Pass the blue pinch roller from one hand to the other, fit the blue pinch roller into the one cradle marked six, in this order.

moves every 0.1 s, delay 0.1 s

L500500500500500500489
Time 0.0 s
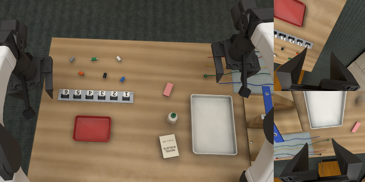C568 R574695335500600497400500492075 L427696322501600497400501492075

L501501501500498498500
L503502501500496496489
L506503502499492492500
L509505504498488488490
L511506506498485486500
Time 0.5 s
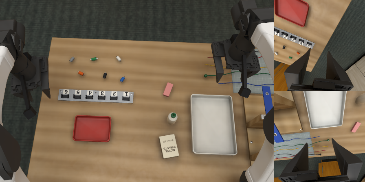C568 R574695335500600497400500491075 L428696322507600497401506486044

R500500500500500500490 L511506506497484484489
R496500504501498500500 L511503507497483484500
R490499510503496501485 L510502508498483484500
R478498518505491502500 L510500509498483484500
R465498526508486503490 L509499509497483483500
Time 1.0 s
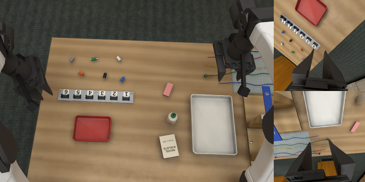C568 R572694337499600499401499488056 L433698325530595498411527463032

R453499530510483504500 L508498509496484483500
R445499531511481504500 L507497511496484483500
R441499529511481505500 L505494512496484483500
R438500526510480505500 L504492512496483483500
R437501521510481505500 L502491513496483483500
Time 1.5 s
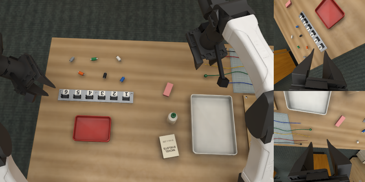C568 R552693349492599513407497464046 L436696329552585503432544442032

R436501517510481505500 L502490514496484483500
R435502513509481505500 L500490514496485483500
R434503511509480506500 L499490514496485483500
R434505507509480506500 L497489515496485482500
R434506503509481506500 L495488516495484482500
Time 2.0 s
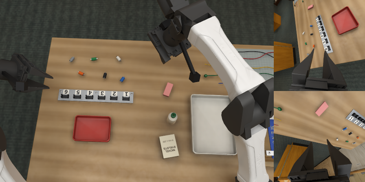C568 R525694355480595522421497439046 L436692334570570513460554426032

R435509499508482505500 L492487516495485482500
R435512496507482505500 L490485516495485482500
R438519493506482504500 L488484516496486481500
R441526490505483503500 L486484514496486481500
R452533490503486502500 L485485512496487482500
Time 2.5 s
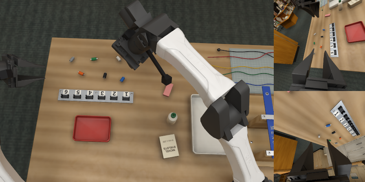C568 R499699354467591525440500420046 L433686341582551526492555417032

R467535491501489501500 L485486511496488483500
R480532492499493500500 L487488510497490486500
R491526493498496499500 L489490507497492489500
R497517496 L492493504498495492500
R500512498
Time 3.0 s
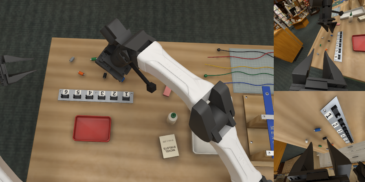C568 R487710351463590522450500414046 L427681345586535537516551416032

hold
hold
R501506498
R504509497499500497500
R506513496499501496500
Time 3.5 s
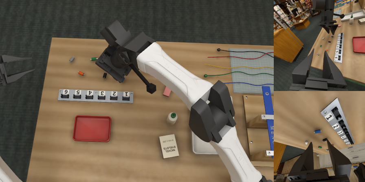C568 R488712350463591521450500414046 L427681345586534538518550415032

R506518498500502497500
R504522498
R502520498
R500513499
hold
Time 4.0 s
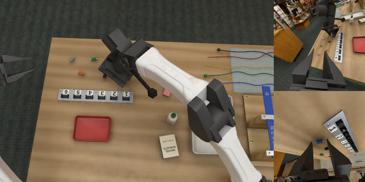C568 R490720349467592521449501414046 L427681345586534538518550415032

R499501501
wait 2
R499501501501500500478
hold
R499501501
hold
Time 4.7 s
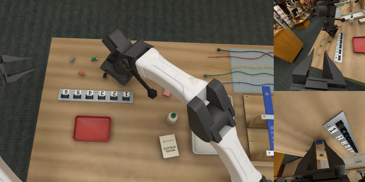C568 R490721349467592521449501414027 L427681345586534538518550415032

hold
R500501501501500500495
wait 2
R497495502501501501500
R493488503501502503500
R483479506500504509500
R474473509499507515500
R467474510498508520500
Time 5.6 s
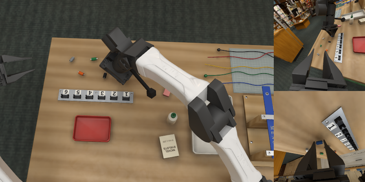C568 R488718350464591522447499415027 L427681345586534538518550415032

R466478510496509521500
R467482510495508522500
R467483511495508522500
R468483511494507523500
R469483509494505523500
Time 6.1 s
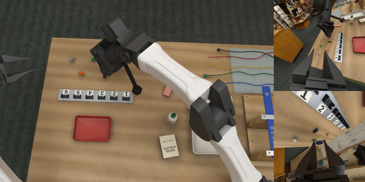C568 R474708354441578523440477423027 L427681345586534538518550415032

R470481508493504523500
R471481506492503522500
R474481503491501522500
R478481501491500522500
R481481500490499522500
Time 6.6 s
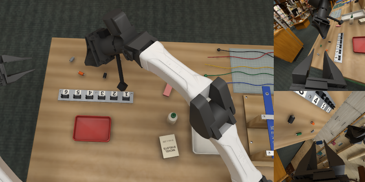C568 R461698357420556520448451430027 L427681345586534538518550415032

R485482499490497521500 L500500501
R488479496490495520500 L505501502
R491476493490494520500 L512502504
R495476489489492520500 L524502504500500500500
R499478486489490519500 L536499504500501500500
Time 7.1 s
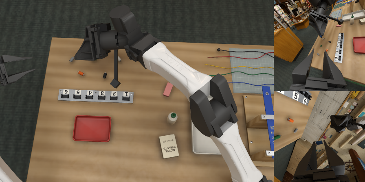C568 R454688356405530511470428437027 L428681346586533538518550415032

R503480485490489516500 L543496504
R505481485492489514500 L544495503500501499500
R506486487495490510500 L539495502500501499500
R506491489496492507500 L533496501500501499500
R505496494 L525497500500501499500
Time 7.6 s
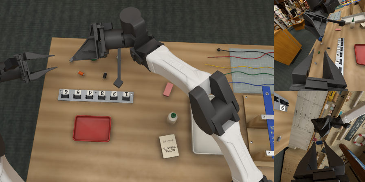C568 R455680350400507494497416445027 L444682348587534537517549415032

L517497500
L510498500
hold
hold
hold
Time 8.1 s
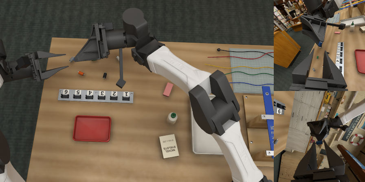C568 R456678348401504490502416446027 L451681348587533536517549414032

L504498499
L508497500501499501500
L512496501501499502500
L514496502
L514496502
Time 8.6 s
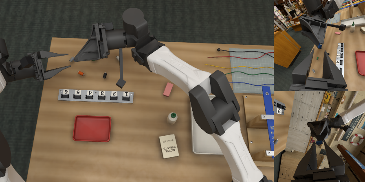C568 R456678348401504490502416446027 L454680348587534536517550415032

L512497502500499501500
L509498501
L507498501
hold
hold
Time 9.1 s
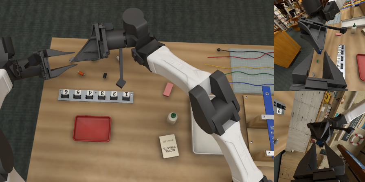C568 R456678348401504490502416446027 L458680349586534537517550415032

hold
L502503500
L502505500499500500500
L502505500
hold
hold
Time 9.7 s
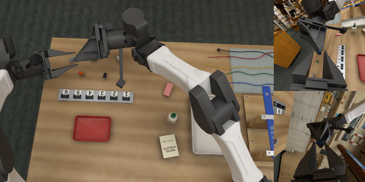C568 R456678348401504490502416446027 L459680349586534537517550415032

hold
L501504500499500500468
hold
hold
R502502499
hold
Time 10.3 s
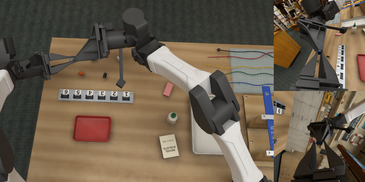C568 R456678349401504490502416446027 L459680349586534537517550415010

hold
R500500500500500500500
hold
hold
hold
R500500500
hold
hold
hold
R500500500500500500519
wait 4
R504500501 L498504500498500501500
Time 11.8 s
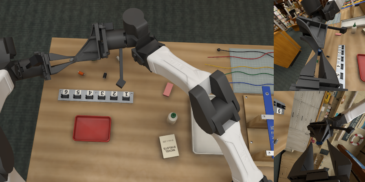C568 R455678348401504490502416446046 L459680349586534537517550415010

R509501503 L494506501
R518501508499502498500 L492511501495499505500
R529499516498506496500 L489517503492497511500
R535496522498509494500 L490521502489497516500
R535495525499512493500 L494523500487497518500
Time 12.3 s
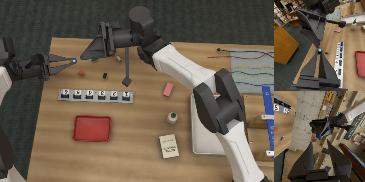C568 R462680352400507494497415448046 L456684349583543536514545412010

R531496525499513491500 L496524497487498519500
R528498525498514490500 L498524495487499519500
R526501524497514489500 L499523493487500520500
R526502523497513489500 L499522492487500520500
R526501521498513488500 L498520491488500521500
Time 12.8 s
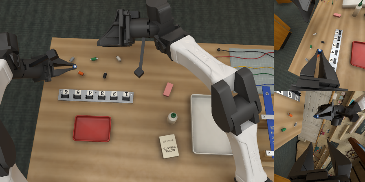C568 R474680363403521512476415453046 L455694347566570526506530405010

R527500519499512488500 L497519490489500521500
R528499517499512487500 L496518489489500521500
R528499516499511487500 L494517488490500521500
R528499513499510487500 L492514488490500521500
R526500510499508488500 L490513488491501522500
